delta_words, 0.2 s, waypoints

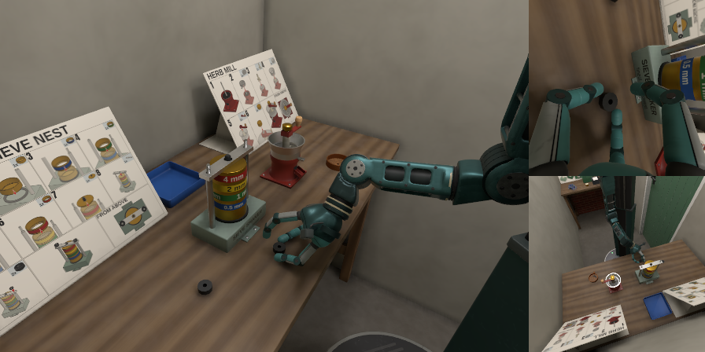R 49 552 554, -75 65 13, -18 -38 91, 47, tips 0 -32 152, 28 16 152, -28 16 152. Base. Camera 577, 2 55 83, 100 -3 0

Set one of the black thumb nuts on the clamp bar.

R right 0 tipaway 0 close 5t500505500i496498500m503497500 B500500500
